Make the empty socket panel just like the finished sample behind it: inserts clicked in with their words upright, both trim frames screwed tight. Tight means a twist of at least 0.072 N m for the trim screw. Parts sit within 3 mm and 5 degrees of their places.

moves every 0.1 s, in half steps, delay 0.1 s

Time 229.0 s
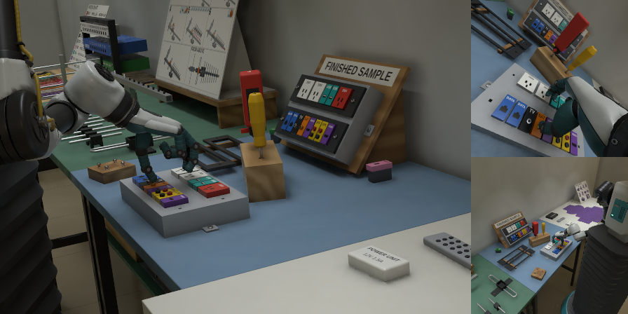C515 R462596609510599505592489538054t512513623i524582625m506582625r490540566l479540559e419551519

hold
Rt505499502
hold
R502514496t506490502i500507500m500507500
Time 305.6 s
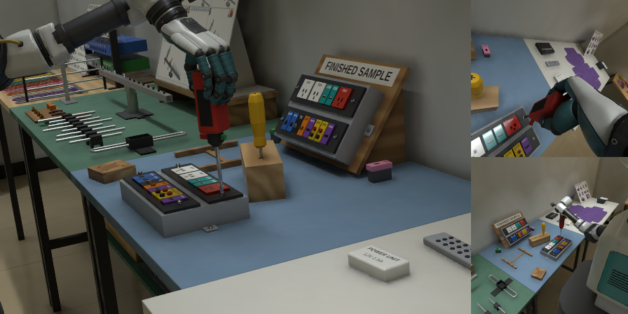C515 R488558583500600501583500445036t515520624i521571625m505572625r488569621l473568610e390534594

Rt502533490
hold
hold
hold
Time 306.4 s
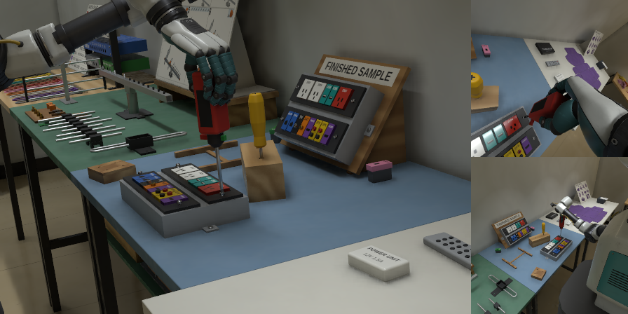C515 R488559583500600501583500445036t515520624i520571625m505572625r488569621l473568610e390534594

hold
hold
hold
hold
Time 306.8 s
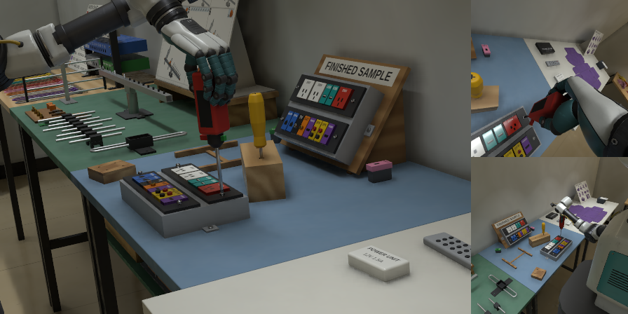C515 R488559583500600501583500445036t515520624i520571625m505572625r488569621l473568610e390535594

hold
hold
hold
hold
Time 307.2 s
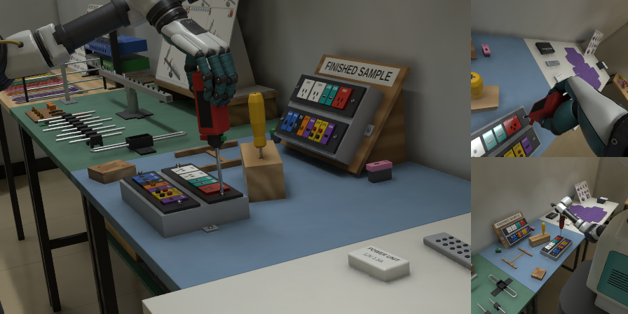C515 R488559583500600501583500445036t515520624i520571625m505572625r488569621l473568610e390535594

hold
hold
hold
hold
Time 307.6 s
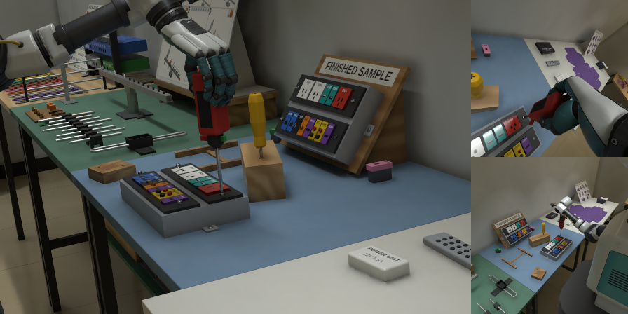C515 R488559583500600501583500445036t515520624i520571625m505572625r488569621l473568610e390535594

hold
hold
hold
hold
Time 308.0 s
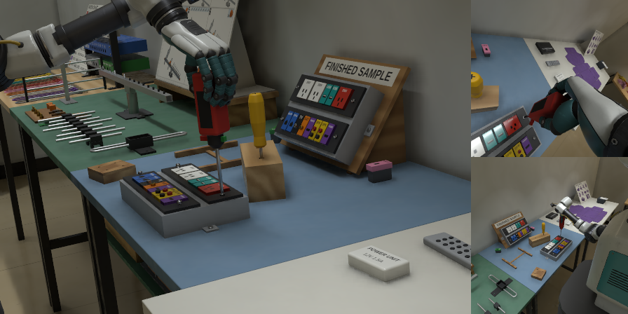C515 R488559583500600501583501445036t515520624i520571625m505572625r488569621l473568610e390535594

hold
hold
hold
hold
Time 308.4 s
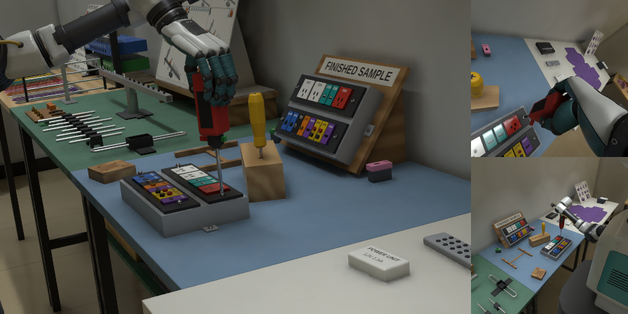C515 R488559584500600501583501445036t514520624i521571625m505572625r488569621l473568610e390535594

Rt505532490i500482495m499490497r500496499
hold
Rt509532490i499484495r500495499
Rt512533490i499485496
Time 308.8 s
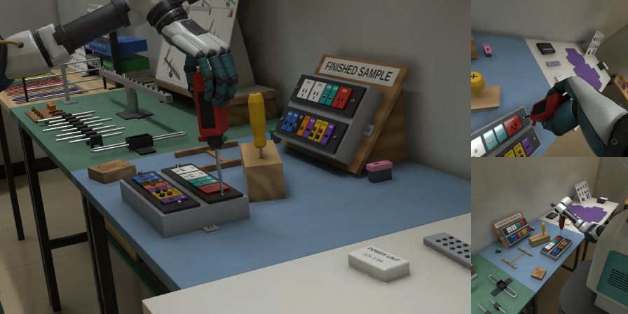C515 R488559584500600501584500446036t507520623i522568625m505573625r487570622l473568610e390535594

Rt516532491m499488497
Rt520533491i498487497m499487497
Rt522532491i498488497
R495504499499494503500t523531492i498489497
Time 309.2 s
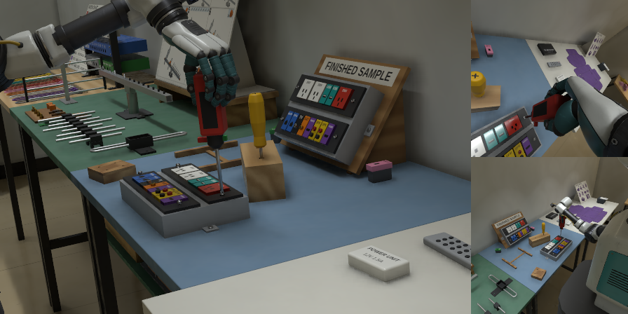C515 R488559584500600501585500447036t504520623i522568625m506574625r487569621l473568610e390535594

R495498499499474503500t524530492m498488497r500497499
R495494499501460502500t523529492i498490497
R496494500500456500500t520529492i498489497
R495490503500464500500i498487497m499490497r500499500
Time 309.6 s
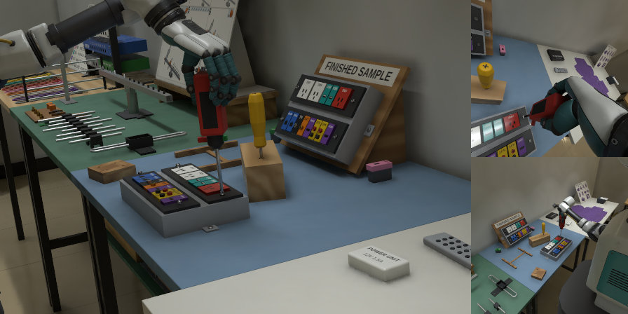C515 R487559583499600501594501466037t513520624i522570625m504573625r487567621l473568610e388534589

R496482505500478500500t514531490i498484496m499490497
R498480504500486500500t511531490i499482495m500489497
R498480504499488498500t509530491r501500500
R497478502501488497500t508529491m500490497
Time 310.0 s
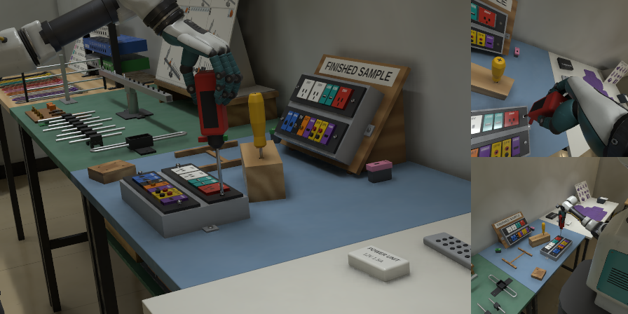C515 R487559584498600500599502484036t520521624i521572626m504572625r487566621l473568610e386532583

R495478503501488497500t506527492i499482495m500491497
R497478502500492500500t504524493i499484496m500492497
R497480502500496500500t503522494i499485496m500493498
R497480502t495521495i499487497m501494498r500499500
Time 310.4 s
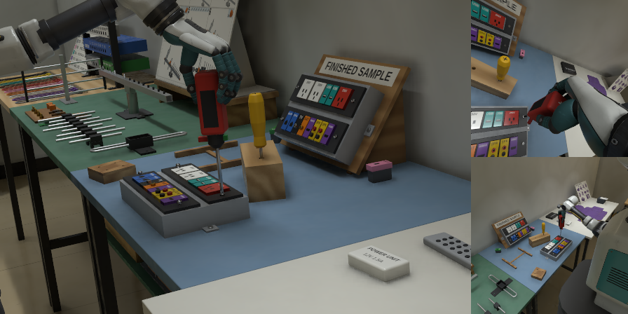C515 R488558584499600500600501491035t524521624i521572626m503571625r487566621l473568610e385531582

Rt492521495i500486497
Rt494524493i500484496m501494498r500498500
Rt498526493
Rt500527492m500492498r501496499
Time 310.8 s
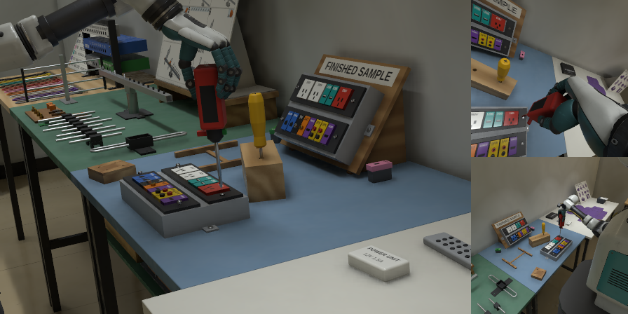C515 R487557584499600500600501491036t518521624i521572626m504572625r487567622l473568610e386531582

R496498500t501528492i500484496
R496498500t501528491
hold
hold
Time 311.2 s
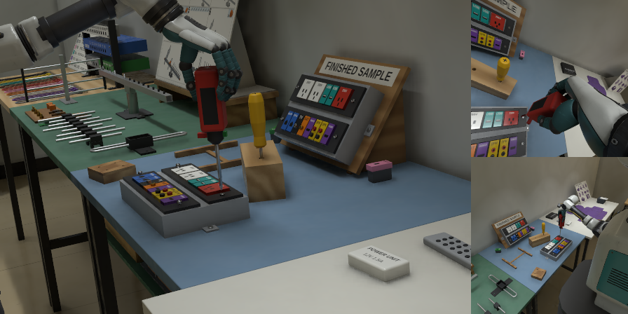C515 R487557584499600500600501491036t519521624i521572626m504572626r488567622l473568610e386531582

Rt501527492m500492497r500496499
hold
hold
R490484499500508500500
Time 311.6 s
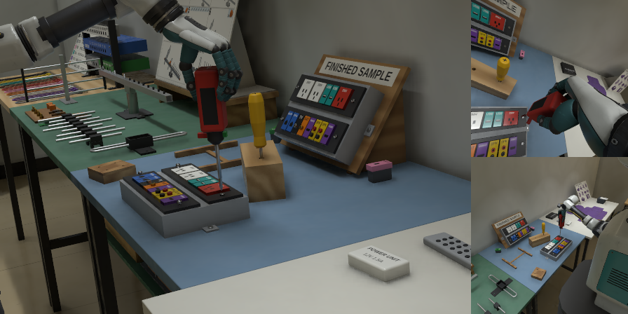C515 R487557584499600500600502491036t520521624i521572626m504571625r487566621l473568610e386531582

R484472496500516500500t501526493
R469472488497530499500
R457480484496546500500
R448490480497558502500
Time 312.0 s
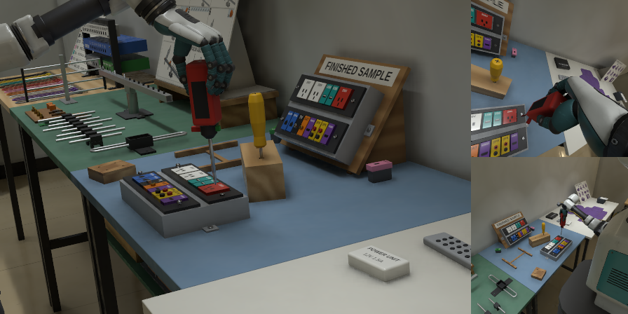C515 R482554581499600499596501471036t521521624i521572626m504571625r487566621l473568610e383532579

R447494478497562502500
R446496477496562500500
R450496479496558500500
R460498484496544500500
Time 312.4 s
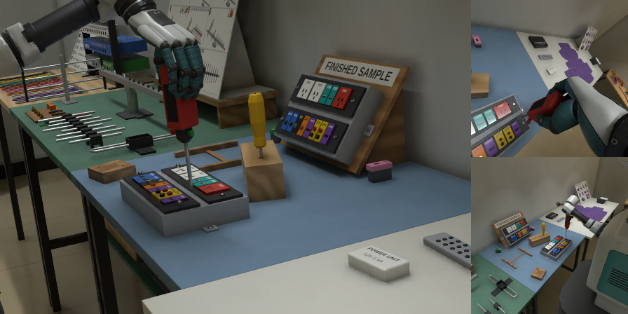C515 R472554576498600498575500434036t521521624i521572626m503571625r487566621l473568610e380535579

R474502492498528501500
R486502497498514501500
hold
hold
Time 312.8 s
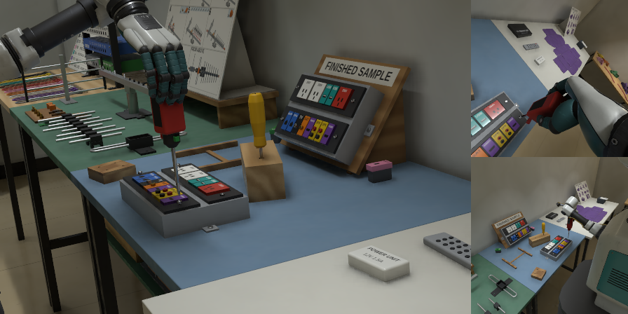C515 R469555575498600497566499425036t521521624i521572626m503571625r487566621l473568610e379536580

R497494502
Rt501527492
R497498502
R496504505
R496508505
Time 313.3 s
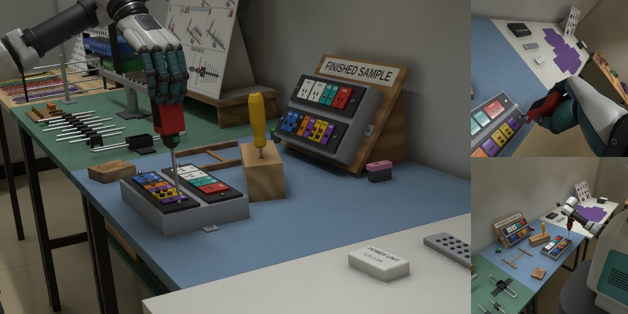C515 R469555575497600497566499425036t522521624i521572626m504571625r487565621l473568610e379537581

R496508505
R497508502
R497510502
R497510502
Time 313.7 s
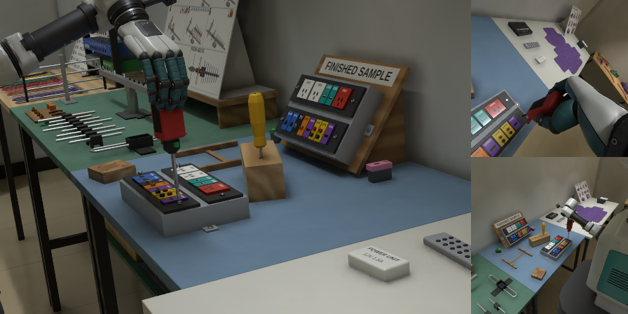C515 R469558575498600497566499425036t522521624i521572626m504571625r487565621l473568610e378537581

R497514502
R498518501
hold
hold
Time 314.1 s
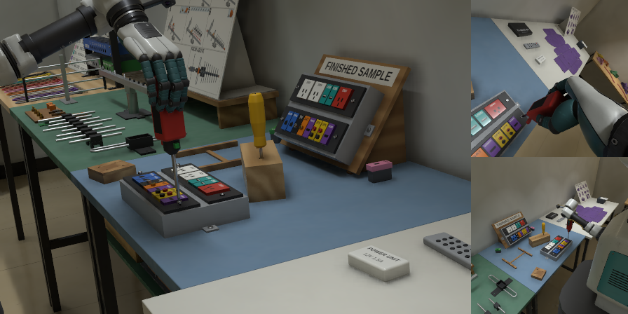C515 R469558576499600497566498425035t523521624i521572626m504571625r487565621l473568610e378538581

Rt500528491i499482495r500497499
Rt500529491
hold
Rt499530490i500480495m501492498
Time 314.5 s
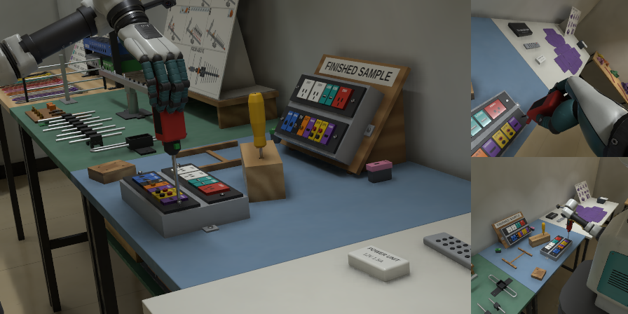C515 R469558575499600497566498425035t523522624i520573625m503571625r487564621l473568610e378538581

Rt498531490
hold
hold
Rt498530491
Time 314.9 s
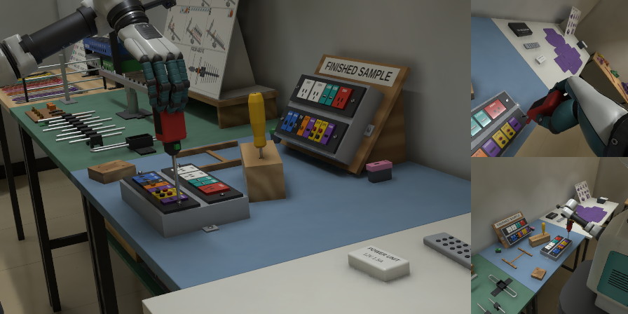C515 R469559575499600497566498425035t523522624i520573625m504571625r487564621l473568610e378538581

hold
hold
Rt497529491i500481495
hold
